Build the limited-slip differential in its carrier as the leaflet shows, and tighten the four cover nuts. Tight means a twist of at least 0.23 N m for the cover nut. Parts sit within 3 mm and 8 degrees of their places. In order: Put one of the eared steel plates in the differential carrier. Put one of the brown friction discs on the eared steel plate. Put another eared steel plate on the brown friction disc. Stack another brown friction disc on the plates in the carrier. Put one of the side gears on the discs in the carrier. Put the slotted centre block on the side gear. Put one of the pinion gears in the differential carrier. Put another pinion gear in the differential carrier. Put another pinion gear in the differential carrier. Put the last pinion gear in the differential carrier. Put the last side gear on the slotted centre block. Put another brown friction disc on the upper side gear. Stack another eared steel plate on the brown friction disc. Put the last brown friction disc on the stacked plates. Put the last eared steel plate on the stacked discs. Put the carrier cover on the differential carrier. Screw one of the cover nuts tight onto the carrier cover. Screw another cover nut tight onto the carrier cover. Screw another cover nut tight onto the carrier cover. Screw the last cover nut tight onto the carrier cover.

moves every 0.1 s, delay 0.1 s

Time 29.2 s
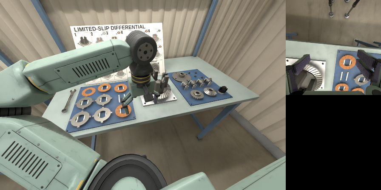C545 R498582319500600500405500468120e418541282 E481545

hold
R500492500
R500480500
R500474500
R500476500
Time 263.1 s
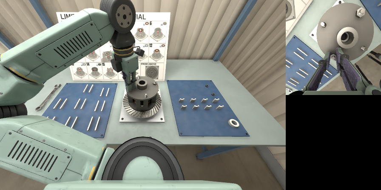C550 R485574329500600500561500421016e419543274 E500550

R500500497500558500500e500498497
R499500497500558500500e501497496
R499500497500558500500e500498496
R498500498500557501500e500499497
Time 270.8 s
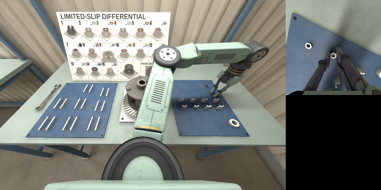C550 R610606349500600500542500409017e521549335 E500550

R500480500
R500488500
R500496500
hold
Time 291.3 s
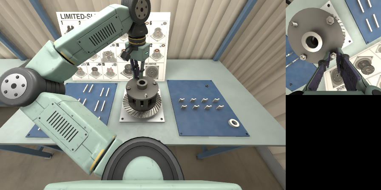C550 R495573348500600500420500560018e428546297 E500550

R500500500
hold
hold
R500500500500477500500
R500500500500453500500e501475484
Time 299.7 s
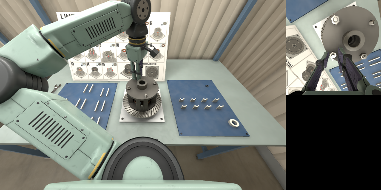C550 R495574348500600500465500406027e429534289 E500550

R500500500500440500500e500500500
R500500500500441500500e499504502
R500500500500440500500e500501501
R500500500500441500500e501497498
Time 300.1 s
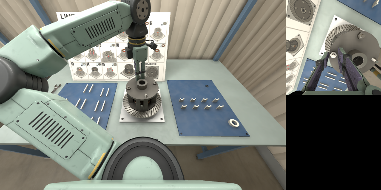C550 R495574348500600500550500413027e429534289 E500550

R500500500500439500500e500499500
R500500502500440500500e500504504
R499500504500442500500e501500502
R499500503500451500500e501502503
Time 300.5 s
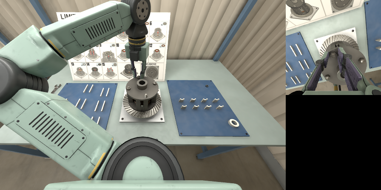C550 R495574348500600500598500482027e429535290 E500550

R499499501500464501500e500499500
R499500500500480500500
R500500500500493500500
R500500500
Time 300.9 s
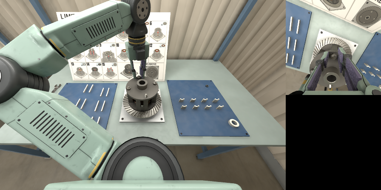C550 R494574349500600500593500536027e430534290 E500550

hold
R500500500500501500482
hold
hold
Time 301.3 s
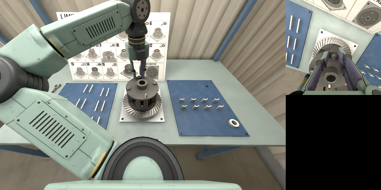C550 R494574349500600500593500537025e430534290 E500550

hold
hold
hold
hold
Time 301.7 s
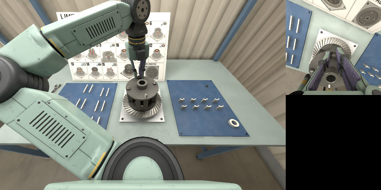C550 R494574349500600500593500537017e430534290 E500550

hold
R500500500500504500500
R500500500500523500500
R501500500500543500500
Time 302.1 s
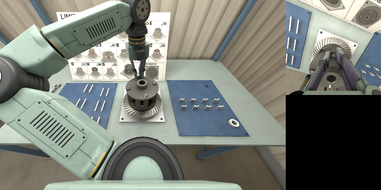C550 R495574349500600500595500531016e430534290 E500550

R502500500500554500500
R502500499500557500500e499515511
R502500499500555500500e500506505
R501500499500556500500e500503502
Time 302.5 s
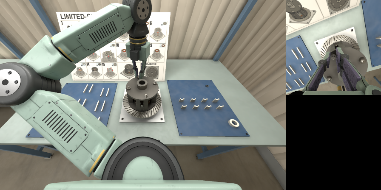C550 R495574349500600500589500455016e429542295 E500550

R501500498500556500500e500501500
R501500498500557500500e500499499
R500500498500557500500e500499499
R500500498500556500500e500499499
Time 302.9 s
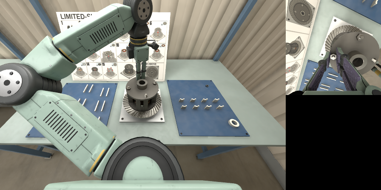C550 R496574348500600500526500404016e429543296 E500550

R499500498500555500500e499500498
R499500498500557500500e499499498
R498500498500556501500e499499498
R498500498500557501500e499500499
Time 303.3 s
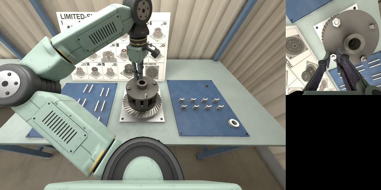C550 R496574347500600500457500410016e428543295 E500550

R498500499500557501500e499500498
R497500499500557500500e499500498
R497500499500556500500e500500499
R497500500500556501500e499500499
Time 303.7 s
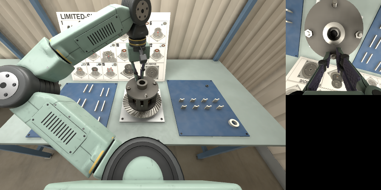C550 R495574347500600500402500483016e428543295 E500550

R497500500500555501500e499509505
R497500501500554501500e499506503
R498500501500539500500e500501500
R499500500500524500500
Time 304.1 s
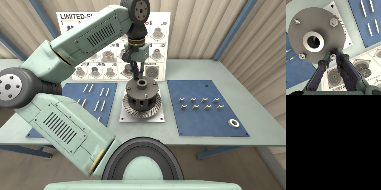C550 R494574347500600500417500556017e427545295 E500550

hold
R500500500500504501500
hold
hold
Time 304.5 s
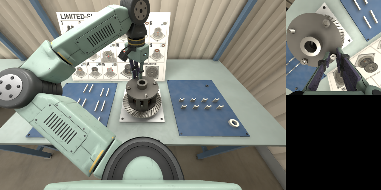C550 R494574347500600500425500566018e427546296 E500550

R500500500500501500510
R500500500500501500506
hold
hold
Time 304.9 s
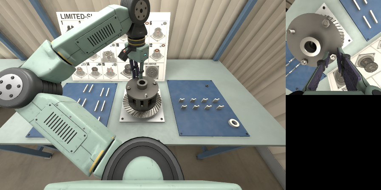C550 R494574347500600500425500567024e427546296 E500550

hold
hold
R501486500
R505474501500496500504
R522474504500483500500
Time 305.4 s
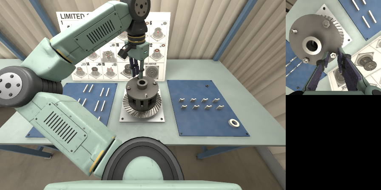C550 R494572347500600500426500567024e428545296 E500550

R540481508500469500500e528463511
R555491510500461500500e536465518
R560500511501459500500e539481529
R562507512501457500500e540496537
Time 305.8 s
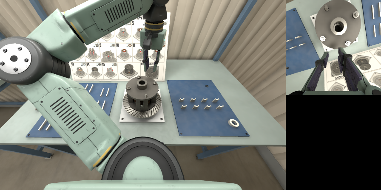C550 R513563350499600500403499526028e439531301 E500550

R562512512501457499500e541504539
R561518511501457499500e542511539
R560523511500457499500e543516538
R559526511500457499500e544514532
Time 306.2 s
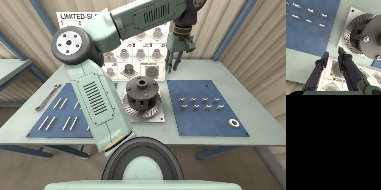C550 R536568354499600500404499471028e458531317 E500550

R560527511501456499500e547513528
R560527511501456499500e549513524
R559527511501457499500e550508518
R560528511501456499500
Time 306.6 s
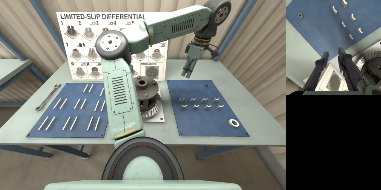C550 R560578359499600499440499420028e478537329 E500550

R558526511501457500500
R559526511501456499500e557519511
R558527511501457499500e556523508
R553526510501461499500e552518502
